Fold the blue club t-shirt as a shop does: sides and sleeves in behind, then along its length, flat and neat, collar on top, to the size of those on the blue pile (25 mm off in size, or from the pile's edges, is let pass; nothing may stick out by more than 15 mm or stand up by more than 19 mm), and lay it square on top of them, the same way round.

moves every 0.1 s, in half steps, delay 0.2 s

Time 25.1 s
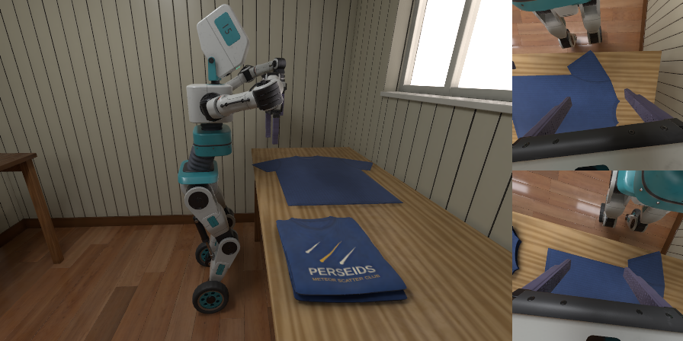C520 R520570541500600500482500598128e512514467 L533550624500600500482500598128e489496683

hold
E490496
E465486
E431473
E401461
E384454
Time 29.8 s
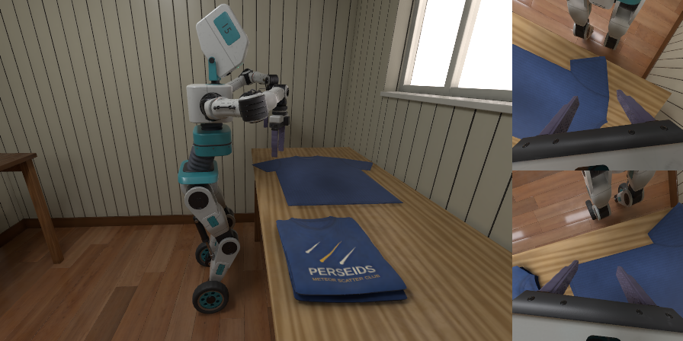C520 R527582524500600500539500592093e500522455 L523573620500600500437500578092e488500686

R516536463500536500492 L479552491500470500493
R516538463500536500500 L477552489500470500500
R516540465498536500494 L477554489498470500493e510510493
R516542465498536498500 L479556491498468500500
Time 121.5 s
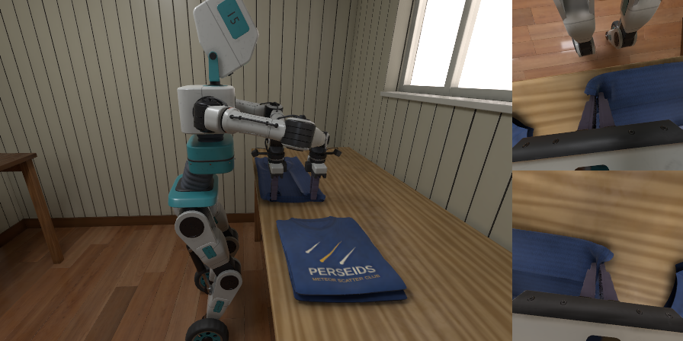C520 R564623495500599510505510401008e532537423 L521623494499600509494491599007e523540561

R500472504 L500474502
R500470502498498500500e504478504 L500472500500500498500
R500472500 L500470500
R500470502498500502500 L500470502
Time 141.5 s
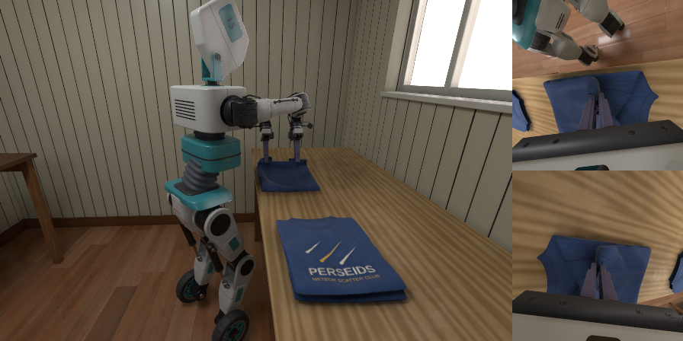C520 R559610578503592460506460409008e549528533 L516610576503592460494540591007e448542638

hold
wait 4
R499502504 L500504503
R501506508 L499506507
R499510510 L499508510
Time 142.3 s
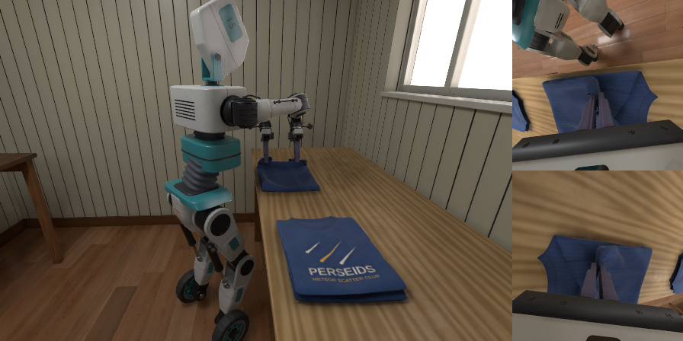C520 R559611578503592460506460409008e549528534 L516610576503592460494540591007e447542638

R499510510 L500510513
R500512513 L500512513
R500512513501500498500 L500512513502500501500
R498512514503500500500 L498514514
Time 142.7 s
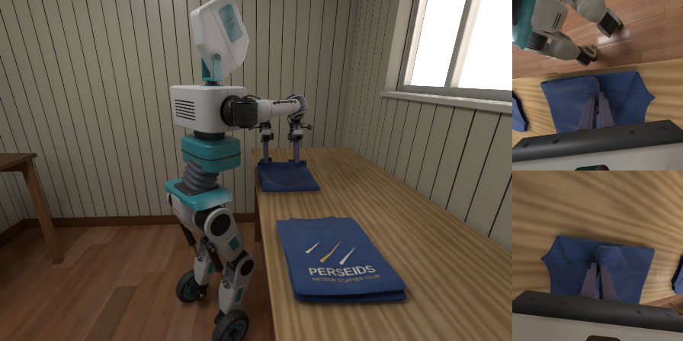C520 R559612581503592460506460409008e546530536 L516612578503592460494540591007e447543638

R498514514 L498514514
R500514513503500500500 L498514514503500500500
R500512513 L500512513
R501512511503500500500 L499510510
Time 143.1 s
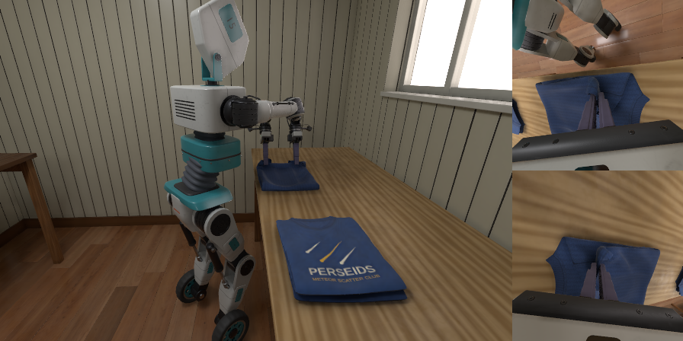C520 R558615583502592461506461408008e543533539 L515615581502592461494539592007e446544638

R501512511 L499510510503500500500
R499510510 L501510508
R499508507501500498500 L500508506
Le503496500
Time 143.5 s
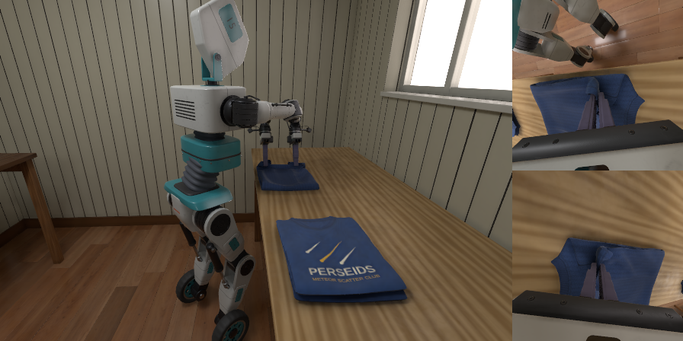C520 R558617586502593462506462408008e541536541 L515617583502592462494538592007e445545638

hold
hold
hold
R502500501504500501540 L500500500503500500540
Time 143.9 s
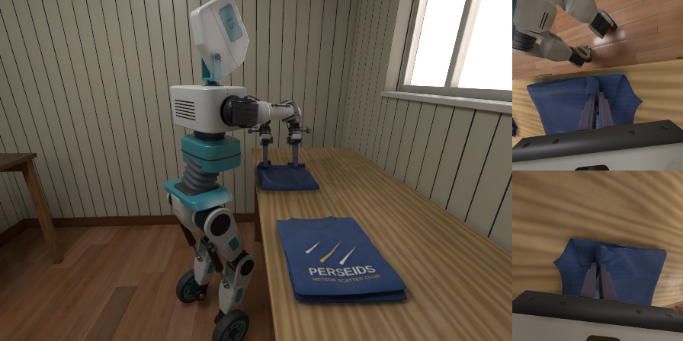C520 R558619587503593463506463407008e540537541 L515619584502593463494537593007e445544638

R502500501506500502540 L500500500506500500540
R500498500507500501540 L502498501508500499540
R499498502510500501540 L500498503510500501540
R502498501510500501540 L499498502510500501500
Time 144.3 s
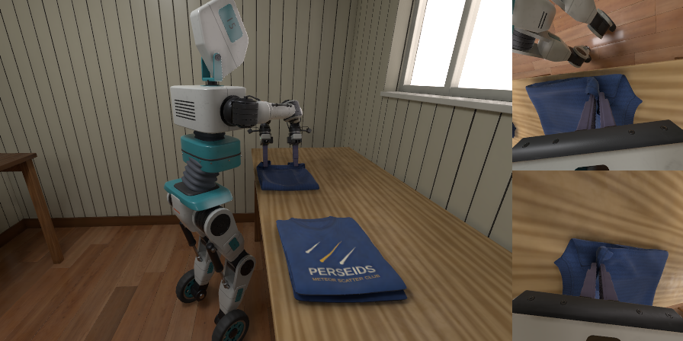C520 R558619587503594465506465407008e542536540 L515619584502593464494536593009e446544638

R500498500510500501500 L500498500510500501500
R499498502510500501500 L500500500509500502500
R499498502507500501500 L500500500507500501500
hold
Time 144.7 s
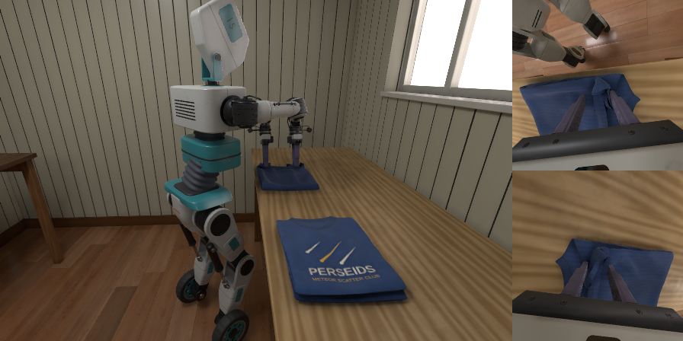C520 R558619587502596471506471405048e548532535 L515618585502596471494529596060e448542638

R498500499502500501500
hold
hold
hold
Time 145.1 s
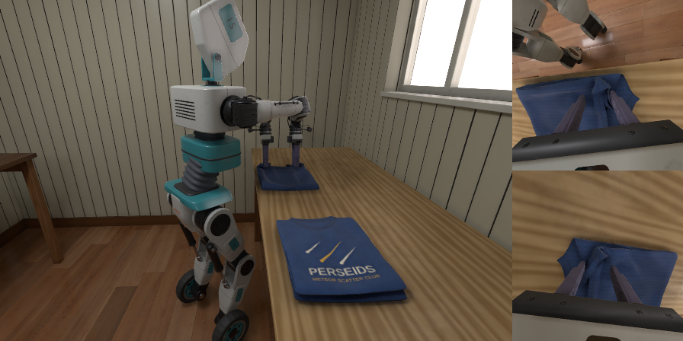C520 R558618587502597475506475403061e550531532 L515618585502597475494525597060e449541637

hold
R500494500500502500500 L500494500502500501500
R502488501503502500500 L498488499504498501500
R503484500506502500500 L498484499506498500500
R501484498506502500500 L498484499507498501500
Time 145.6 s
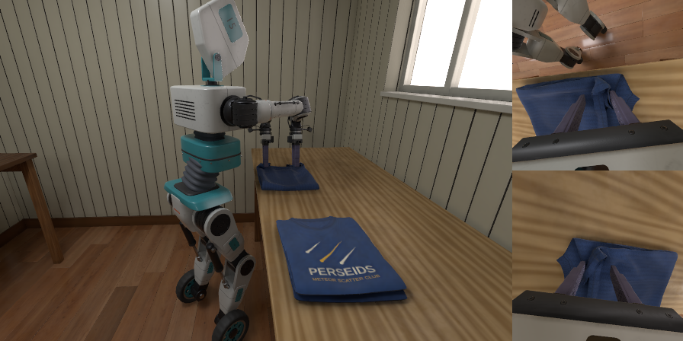C520 R558618587501597476506476403061e550531532 L515618585501597476494525597060e449540637

R501484498507502501500 L500484500506498502500
R503484500507502501500 L500484500507498501500
R503486500507504501500 L498486499507498501500
R501490498507504501496 L497490497507496501496
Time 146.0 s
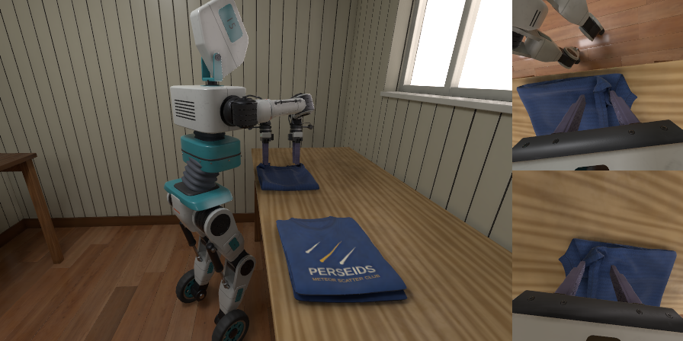C520 R558615587502598479505479402061e553528528 L515615584501598480492520598060e451538637

R504494495508504499500 L498494496509496502500
R504498493511504499483e519482469 L498496493511494502484
R504498490513506500500 L499498489513494500500
R503498487513508500485 L498500487513494500479
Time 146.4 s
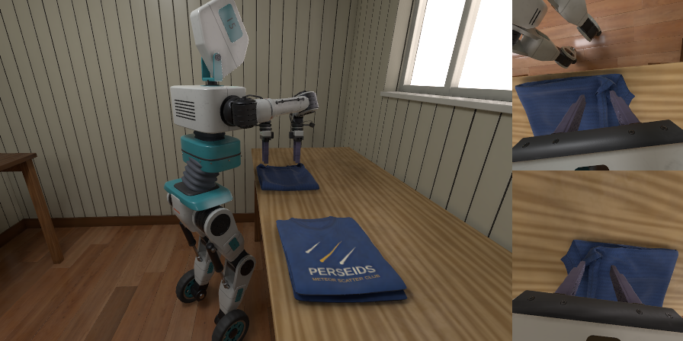C520 R559612587501599486502486401057e556525524 L515612584501599486489514598060e453535636

R506498484513506500500 L499500483511494502500
R506500481513506500488 L500498482513494503488
R506500481513506500500 L499498480514494502500
R504500483513506500497 L499500480513494500500
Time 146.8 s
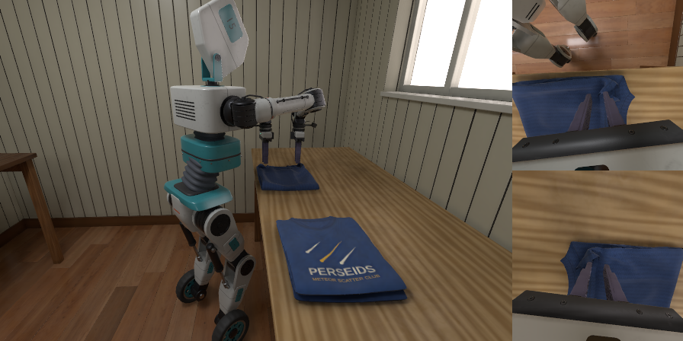C520 R560612584501600496497496400029e561522515 L514612581501600496484504599028e458533632

R504500483510506501500 L497502482510494501500
R504504483507504501500 L497506485507496501497
R505514485 L496514486504498501500
R505524488 L498524487
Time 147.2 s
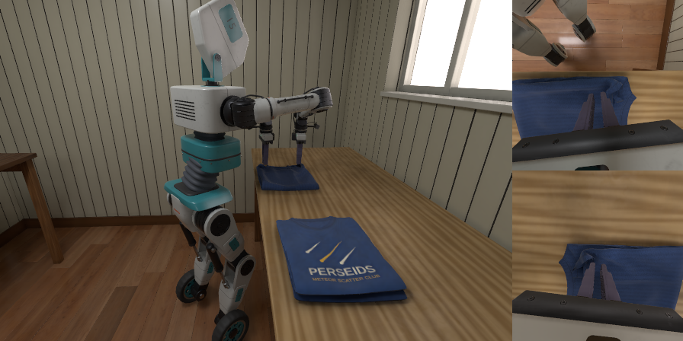C520 R561612580501600505492505400014e565521505 L514612577499600505480495598016e464531627

R505528491500500500500 L499528492
R504526495 L500526494
R501522498 L500522497
R498522499 L500522500
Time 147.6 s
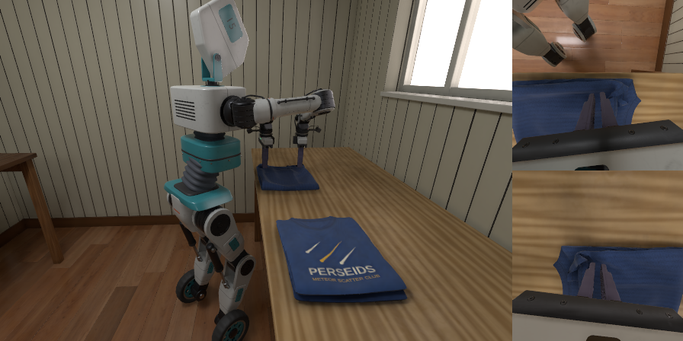C520 R562616577501600507492507401014e566523502 L514616574499600507479493597013e466533625

R500520500 L500520500
R500518500 L500518500
R500516500 L500516500
R500514500 L500514500
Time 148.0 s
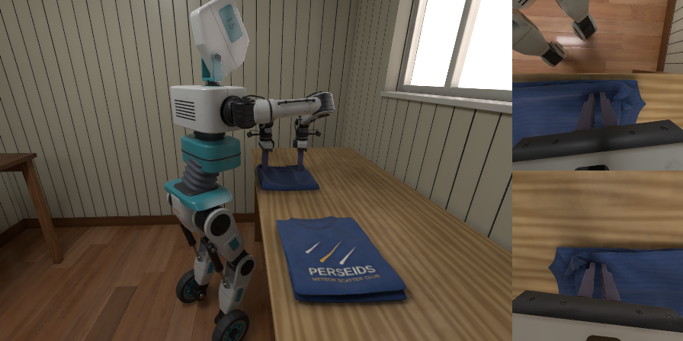C520 R562620577500600507492507401014e567525503 L514621574499600507479493597013e467536624

R500510500 L500508500
hold
hold
hold
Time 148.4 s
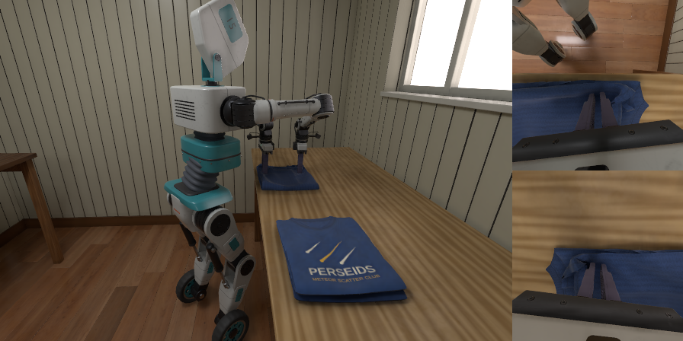C520 R562623577501600507492507401014e566527503 L514623574499600507479493597013e467537624

R500502503500500500506 L499504502499500502506
R499502504500500500513 L499504504499500502513
R500504506 L498502509
R501504508500500500520 L496502510502500501520
R500504506 L498502509
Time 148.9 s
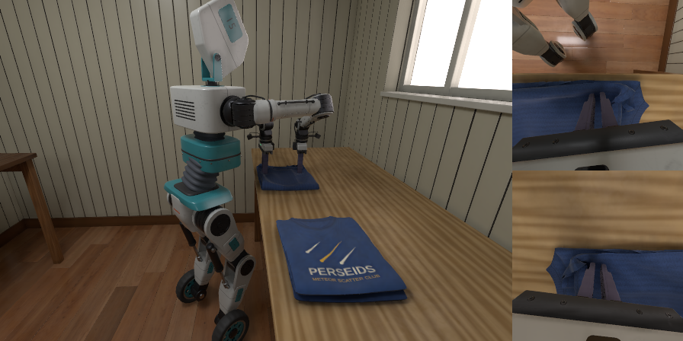C520 R562623578501600507492507401024e566527504 L514623574499600506479494598014e467537624

R499504507500500500507 L498502506500500500507
R501502508 L498502509
R501504508502500501507 L498504509500500500507
R502504510 L496504510
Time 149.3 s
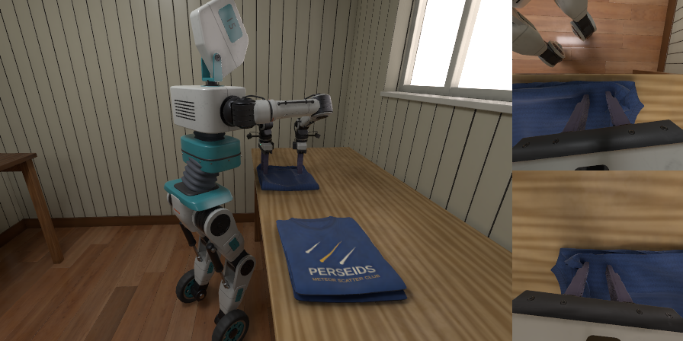C520 R562623579501600507492507401041e566527505 L513623576499600506479493598040e466537626

R501504508500500500507 L496502510502500501508
R501504508 L498502511
R501504508500500500507 L498502509502500501507
R499502510 L496502510
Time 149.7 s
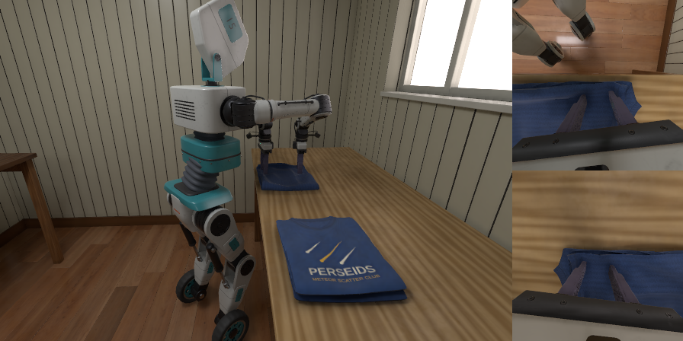C520 R563623581501600507492507401055e565527507 L513623578499600507479493598054e464537627

R501504508500500500507 L496504510500500500507
R501504508 L496504510
R501504508502500501507 L498502509502500501507
R501502511 L498502509
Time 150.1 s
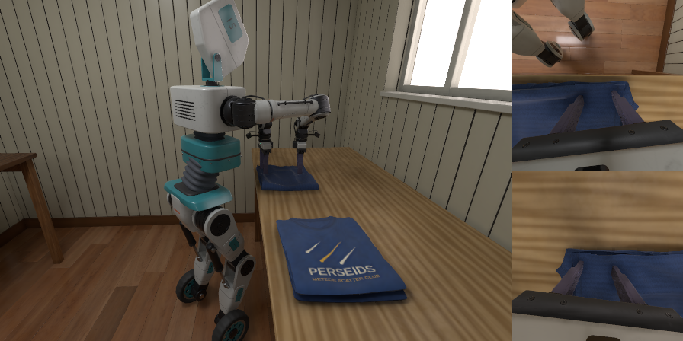C520 R563623583501600506492506401069e565528509 L512623579499600506479494597068e463536628

R501502508500500500507 L498502509502500501507
R499502510 L498502511
R501504508503500500507 L496504510500500500507
R502502510503500500500 L496504510
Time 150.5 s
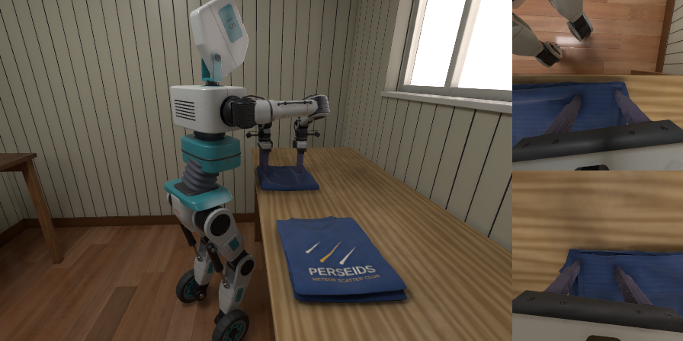C520 R563623584501600506492506401083e564528510 L512623581499600507479493597082e462536628

R501502508500500500507 L498502509502500501507
R501504511 L496502510
R501504508503500500506 L498502509502500501506
R501502508 L498502509
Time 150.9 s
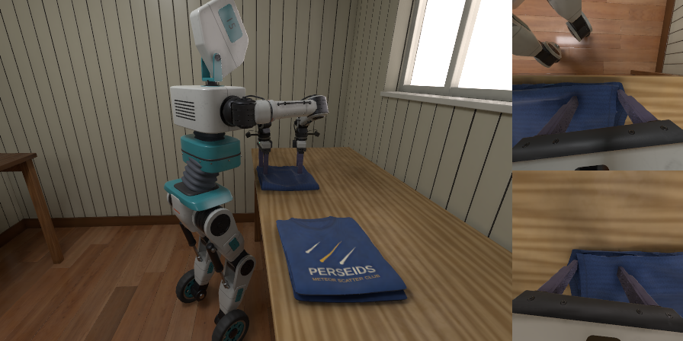C520 R563623586501600506492506401097e563529512 L512623583499600506479494597096e461536630

R502502507 L498502509
R501502508
L498502506
L499502504
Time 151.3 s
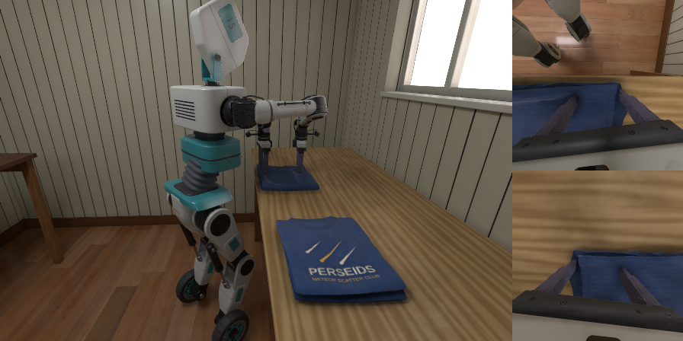C520 R563623587501600507492507401103e563529513 L511623584499600506479494598102e460536630

hold
hold
R500488503 L500494503
R502472501 L500484503
R500462500 L499478502
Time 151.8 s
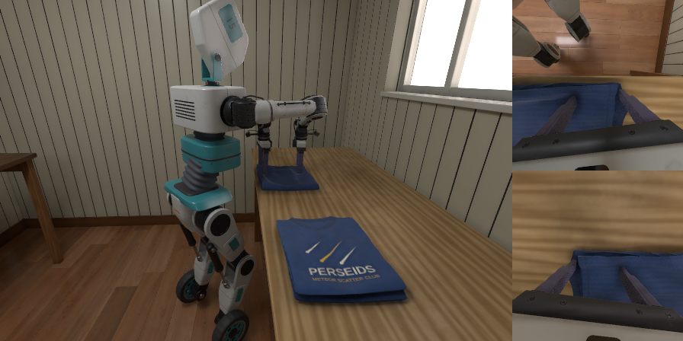C520 R563623588501600507492507401103e563529513 L511623584499600506479494598102e460536631

R500460497 L500474500
R500466497 L500472500
R500472497499500502496 L500472500
R498482490497494500500 L500476500
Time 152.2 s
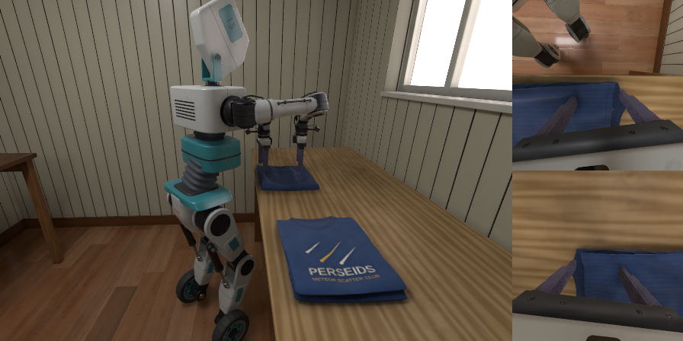C520 R563615588501600507492507401103e563525511 L511618585499600507479493597102e460533631

R496488483497490500486 L500478500
R490492475497488500500 L500484500
R485492468497488500486 L500488503498498499494
R482492460496486499500 L501492508498496499500
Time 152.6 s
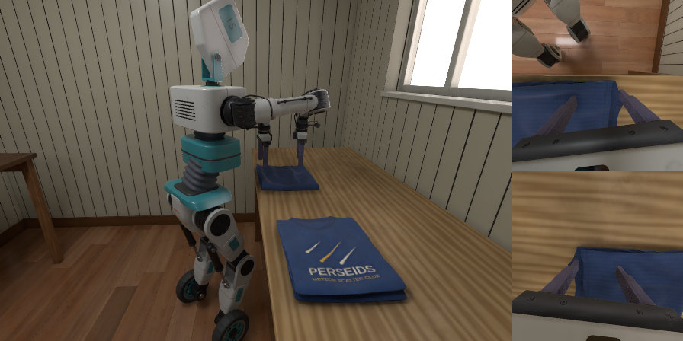C520 R563611586500600506496506400089e564523509 L511613585498600507479493597102e459530631

R478492455496486499484e508480470 L502492513497494500486
R471494451497486500500 L501492520497494500500
R467494453496486502486 L500494524497494500489
R464498459494484500500 L502494528498494499500
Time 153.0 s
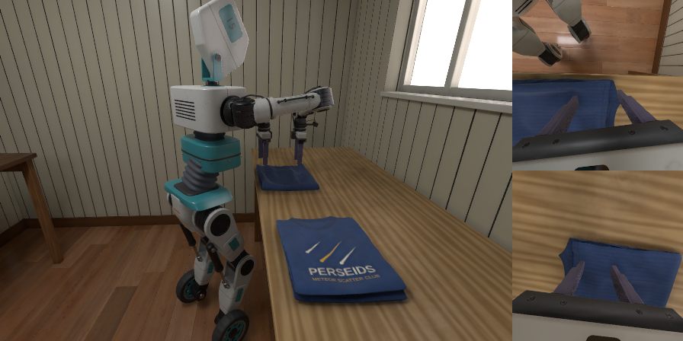C520 R559609577501600504506504400059e566519503 L511610586499600505476494597088e458529633

R464498466494484500492 L504494535498494499487
R462498477496486502500 L504494538497494500500
R462500489497488500494 L504496538497494500488
R461500496497488500500 L503498539498494499500
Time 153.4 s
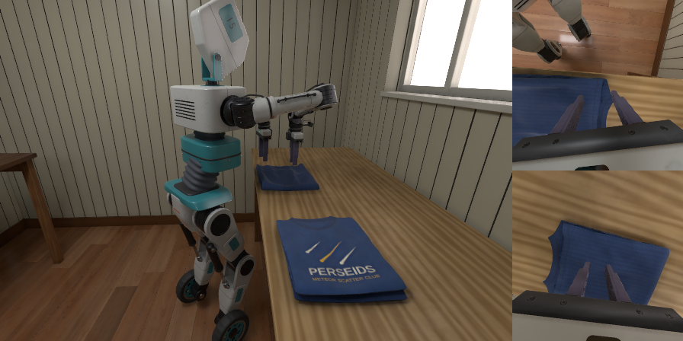C520 R551608568500600501518501402037e567517498 L512609593499600504472496596064e454529635

R460500497499490502494 L503498539497494497490
R457500497500490500500 L504498538
R456502499500490500494 L503498537497494500493e486492507
R456500499500490500500e494492516 L502500534498492499500e488494508
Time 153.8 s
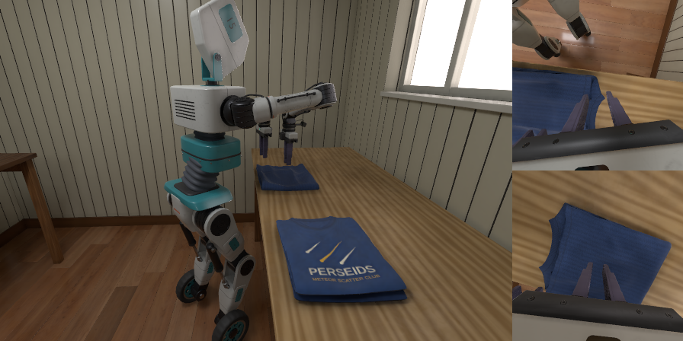C520 R543608566500600500526500403025e566516499 L513608601500600501467499594042e449529638

R455500500502490501482e492494522 L504500532500492500493
R452502501500490500500e493492520 L504500530500492500500
R452502501499490502500 L502502528500492500494
R452500503499490502500 L502502528500492500500
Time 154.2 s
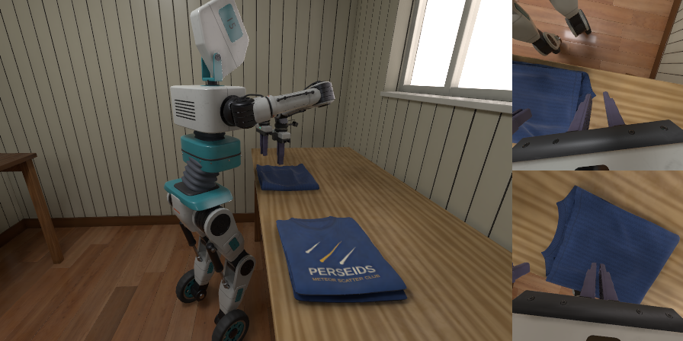C520 R533608566501600500534500406000e565515503 L513608609500600500463500593028e446528640

R451502505500490500500 L503502527500492500494
R449502506500492500500 L503502527500494500500
R449502506502492501500 L503502527501494498484
R451502508502490501500 L505502525501492498500
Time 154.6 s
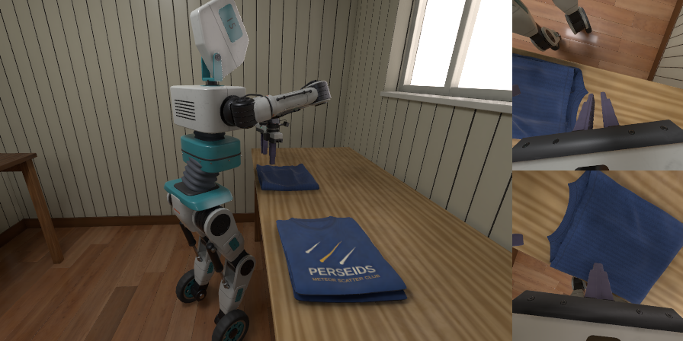C520 R523608567500600500540500408000e563515510 L514608614500600500457500590016e444529640

R452504509500492500500 L503502524500492500500
R454504510499492502500 L503502524500494500500
R453504512499492502500 L502504523500494500500
R455504512500492500500 L503504521502494501500
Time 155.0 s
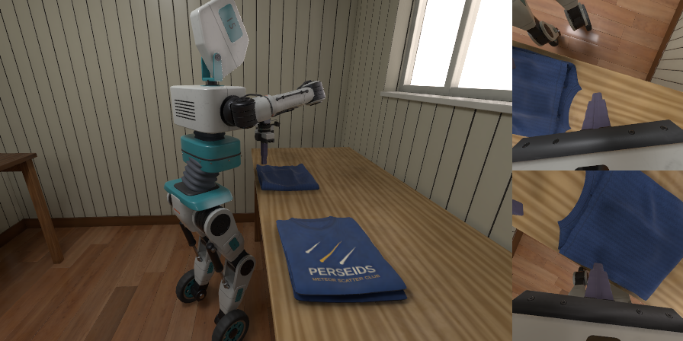C520 R511609568501600500546500411000e559515517 L515609621500600500452500588000e443529641

R458502511500494500500 L503504518502494501500
R460502513502494501500 L504504517500494500500
R463504513502494501500 L501504517
R465504512500496500500 L503504515500496500500
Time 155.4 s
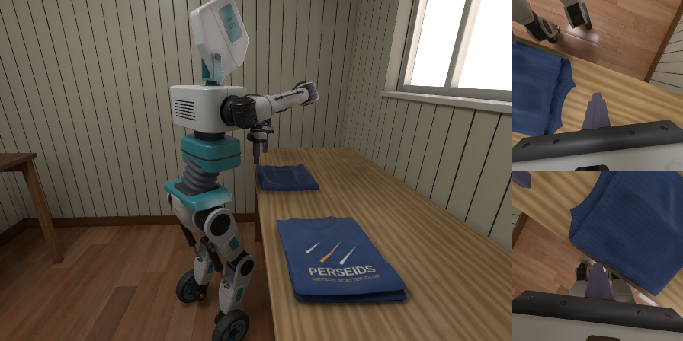C520 R501610571500600499551499414000e554516525 L515610625500600500448500585000e443530641

R470502511500496500500 L502504513500496500500
R482502506
L500500503501498498500
R500500500
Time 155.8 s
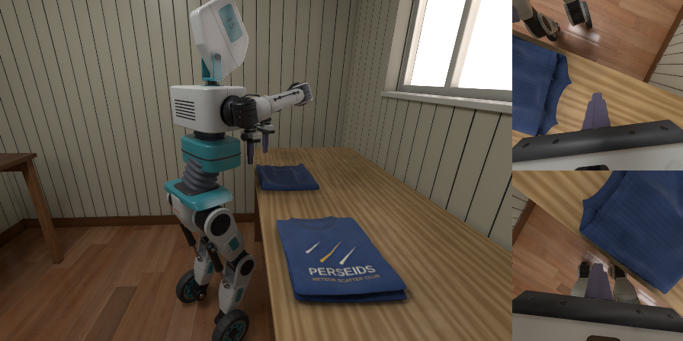C520 R494610573500600500554500416000e550517531 L516610628500600500446500584000e443530641

L500500500500500500500
hold
B500500499
B500500492
B500500480
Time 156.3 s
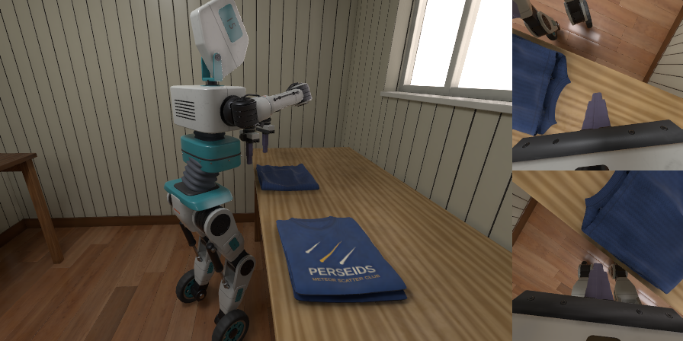C520 R493611574500600500555500416000e549517531 L516611629500600500445500583000e443530641

L501500498 B500500465
B500500452
R501500498 L502500497 B500500441
B500500434
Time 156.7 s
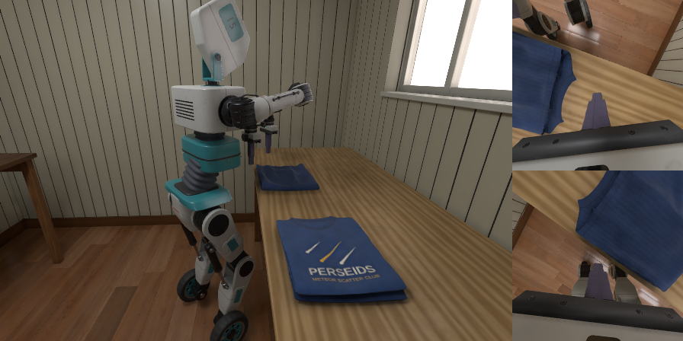C520 R495611572500600500551500414000e550517525 L520611626500600500448500586000e450530641

B500500429
B500500428
B500500431
R500500500 B500500436
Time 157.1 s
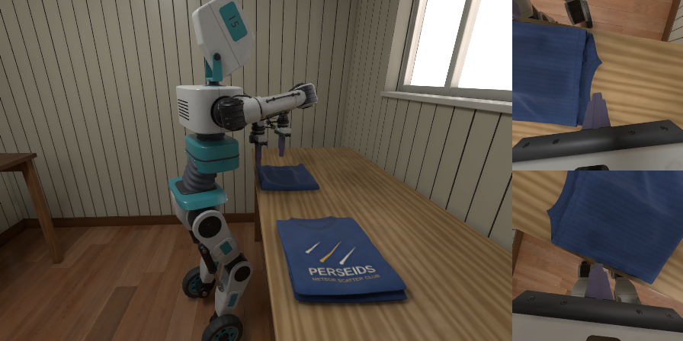C520 R505611561500600500535500406000e550517504 L540611609500600500465500594000e475530637

B500500444
B500500455
B500500468
L500500502 B500500482
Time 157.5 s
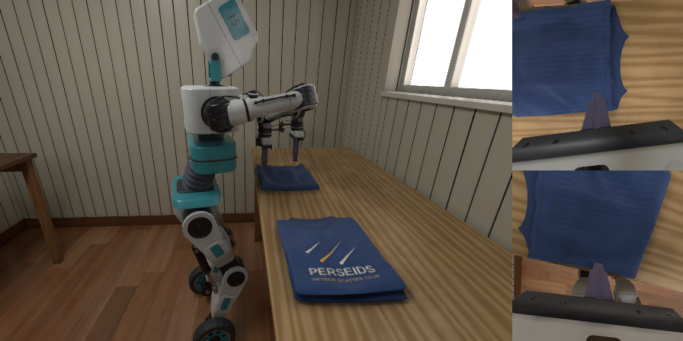C520 R513611546500600500513500401000e545517483 L558611585500600500487500599000e498530628

R500500502
L499500504
hold
hold
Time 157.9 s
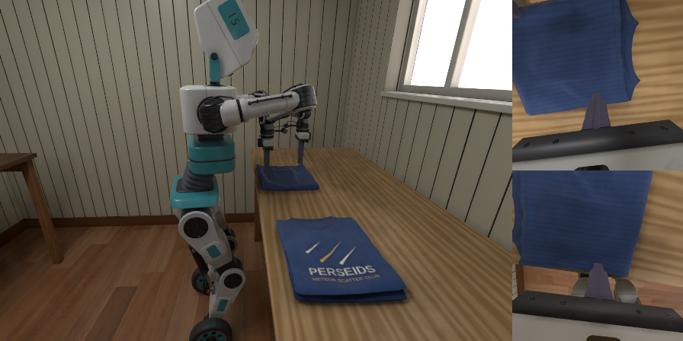C520 R515611541500600500506500400000e543517476 L562611577500600500494500600000e505530624

hold
R500506500 L500506500
R500510500 L500512500
R500514500 L500516498
